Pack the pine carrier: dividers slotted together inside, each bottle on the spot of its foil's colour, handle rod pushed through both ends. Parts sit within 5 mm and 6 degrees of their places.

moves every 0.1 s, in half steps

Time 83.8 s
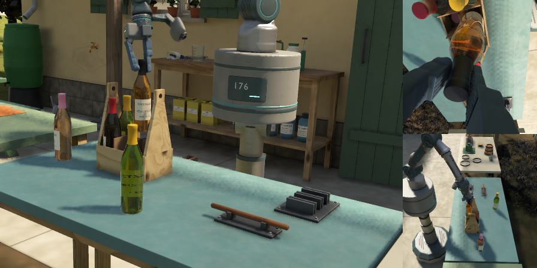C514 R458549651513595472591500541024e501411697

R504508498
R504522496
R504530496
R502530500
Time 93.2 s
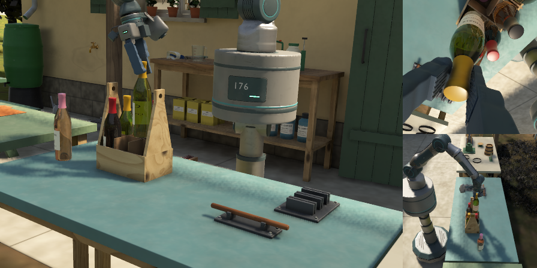C514 R461548631529595489535500594024e498422682

hold
R508508496
R512522493
R510528494
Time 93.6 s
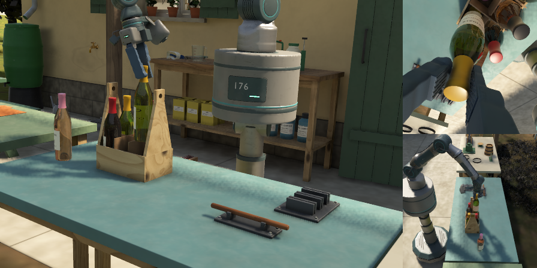C514 R462552630529595489535500594024e497424680

R504528498
R502542502
R502558504
R502570504
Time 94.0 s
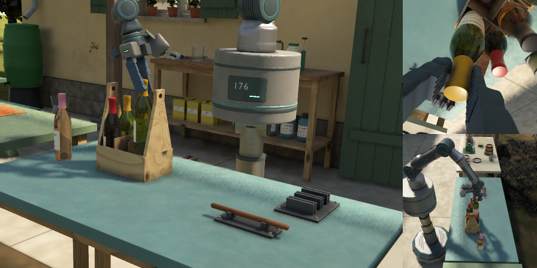C514 R462564630529595489535500594024e494430677

R502570502
R502562502
R502550504
R502532504
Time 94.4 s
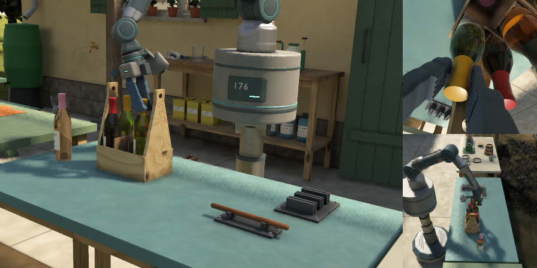C514 R462578630529595489535500594024e489440673

R502516502
R502504500
hold
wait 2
R502496502500500500511
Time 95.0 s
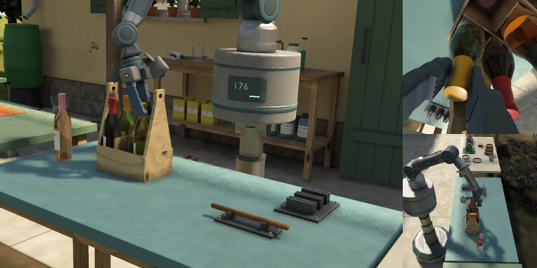C514 R462581630529595489535500594024e488442672

hold
hold
hold
hold
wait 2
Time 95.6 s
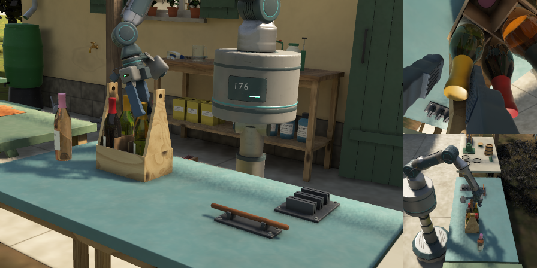C514 R462580630529595489535500594035e488442672

R504478504
R504458506500500500516
R498448508
R488448509
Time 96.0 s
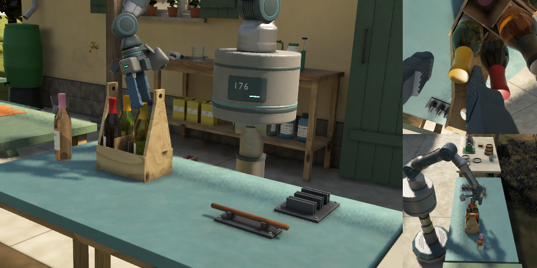C514 R461572631529595489536500593052e489437674

R461448516
R437450523
R417458530502504504500
R405468532504508510500
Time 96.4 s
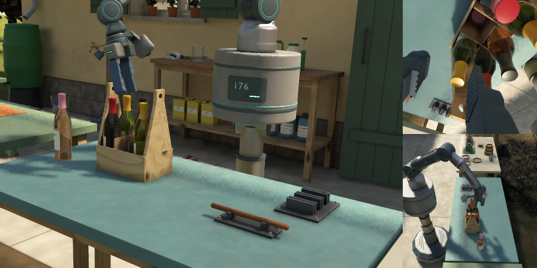C514 R446563636527596489537500593051e487435680

R398476534505510512500
R396484535505510512500
R398492542505512514500
R400498548505512514500
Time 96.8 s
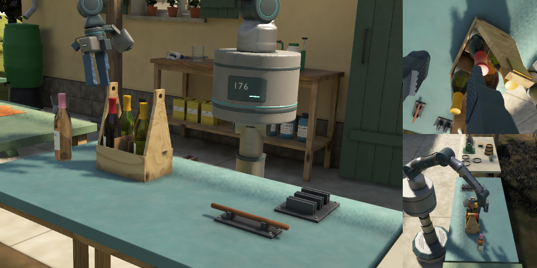C514 R423560645518598491545500589051e480439686

R405504558507512514500
R411510566507512514500
R417514572507510514500
R421514577507510514500
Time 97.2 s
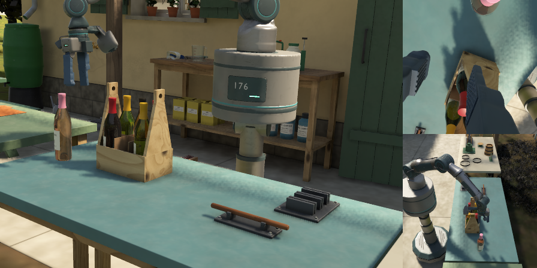C514 R403563659508600496552500585051e473446692

R422516579507512514500
R427516575507512514500
R441512559
R460508542502502504500
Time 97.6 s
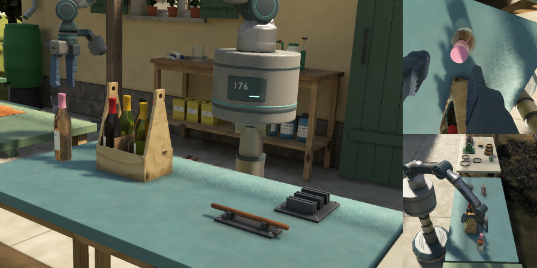C514 R388567674501600499558500582051e467454699

R481502523502502504500
hold
hold
hold
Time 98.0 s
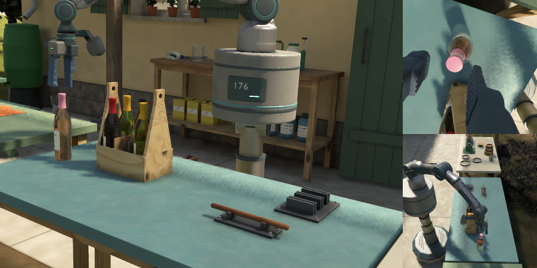C514 R387567675500600500558500581051e466455700

R500520500
R500542498
R500558496
R500558494
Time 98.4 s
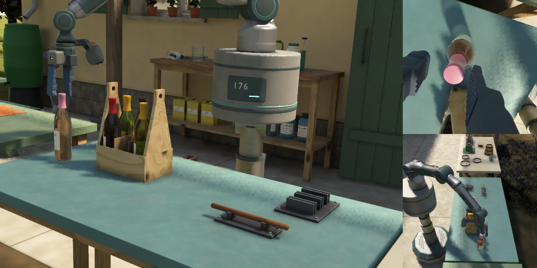C514 R386575675500600500558500581051e465461699

R500546494
R498526494
R500508496
hold
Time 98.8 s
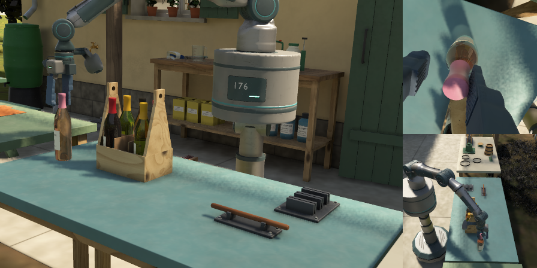C514 R385583673500600500558500581051e463468698

hold
R502496500500500500460
R502496500500500500460
R502496502500500500460
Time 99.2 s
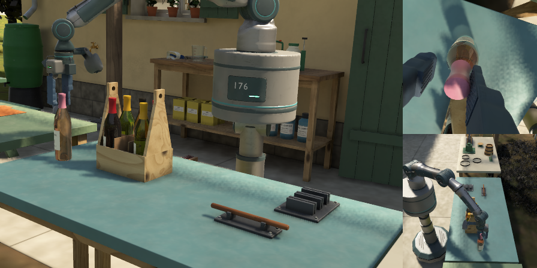C514 R385583673500600500558500581033e463468698

R504496502500500500460
R504496502500500500476
hold
hold
hold
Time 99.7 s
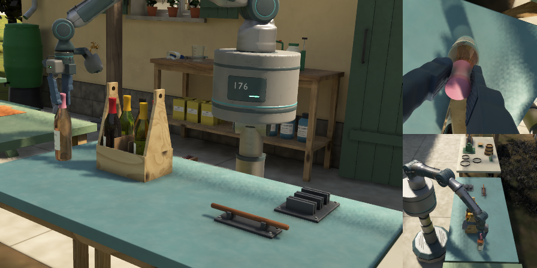C514 R385582673500600500558500581024e463468698

R504476502
R504454502
R504432494
R513422487
